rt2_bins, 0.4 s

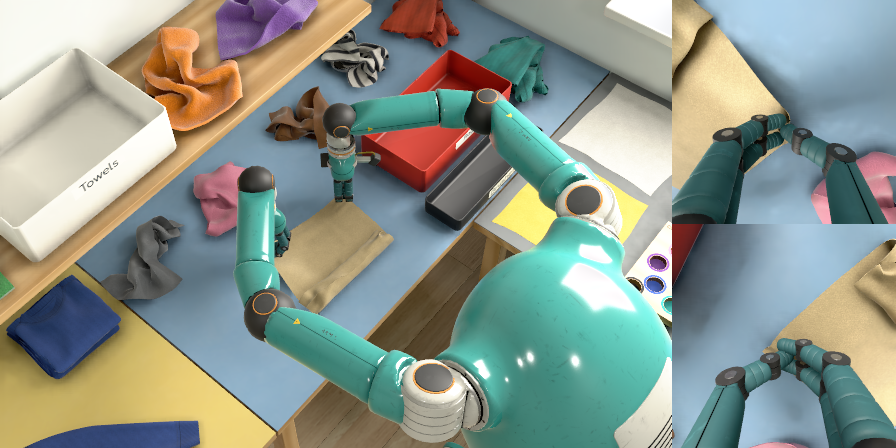R 607 -141 32, -5 5 -100, -67 74 7, 0, tips 0 2 140, 12 1 143, -12 1 144. L 634 75 35, -1 -1 -100, 83 56 -1, 0, tips 0 5 143, 12 -6 145, -12 -7 145. Base. Camera -197 725 1614, 40 -41 -82, -76 -65 -4

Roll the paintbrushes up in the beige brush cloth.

0 128 129 129 127 127 128 234 128 105 135 128 150 134 128 150 134 128 128 128 128 128 128 255 128 128 128 128 128 128 128 128 128 128 128 128
